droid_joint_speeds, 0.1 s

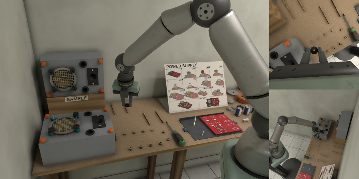R joints 1 33 -13 101 -10 42 78, 558 -156 195, 2 -25 -97, -99 -12 1, 24. Torso joints 566. Base. Camera 295 597 670, 26 -85 -45, -95 -31 4

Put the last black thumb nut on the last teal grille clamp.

[-0.04, 0.26, 0.21, -0.64, 0.00, 0.22, -0.34, 1.00, 0.000, 0.000, 0.000, 0.00]
